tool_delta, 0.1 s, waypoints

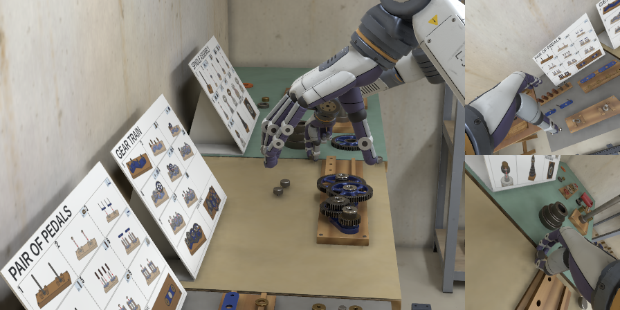R 211 707 2004, 0 100 0, -13 0 99, 17, tips 15 33 124, 24 64 125, 6 64 125, -10 40 63, -21 39 57. L 101 310 880, 0 100 0, 99 0 -13, 96, tips 15 12 123, 21 -106 124, 4 -106 125, -13 -107 122, -28 -104 102. Base. Camera 727, -1 33 94, 100 2 0

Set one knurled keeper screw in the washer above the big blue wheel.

R500498482499500499485t501515495i499491497m500491496r500500498l500500499 L500500500 B500500500
